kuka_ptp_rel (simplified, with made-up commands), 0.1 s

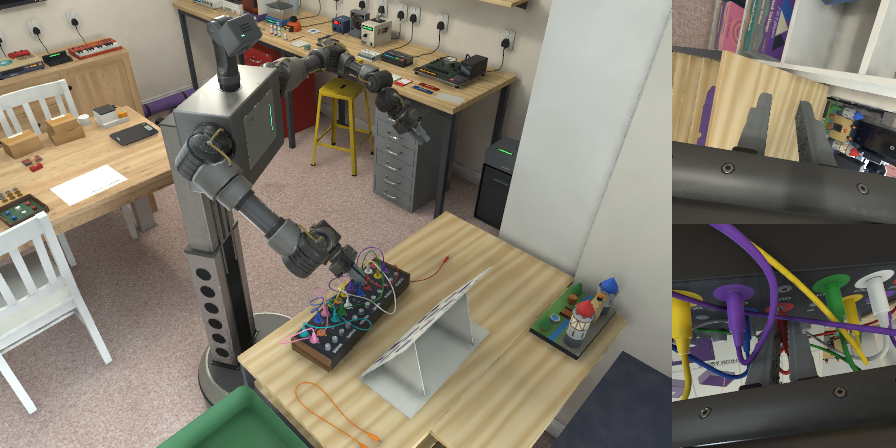R joints 53 11 -112 95 -32 -88 147, 477 -68 885, 76 -9 -64, 11 99 -1, 10. L joints 69 78 -82 109 -36 -27 -4, 573 500 1126, 71 0 -71, 66 -34 67, 24. Torso joints 924. Base. Camera 755 -1297 2115, -23 75 -62, 96 28 -2

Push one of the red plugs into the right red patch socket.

R: PTP_REL {A1 0.20, A2 -0.29, A3 -0.86, A4 -0.58, A5 0.42, A6 0.51, A7 0.43}
R: GRIP(0.0)
L: PTP_REL {A1 0.04, A2 -0.12, A3 0.01, A4 -0.10, A5 -0.09, A6 -0.01, A7 0.02}
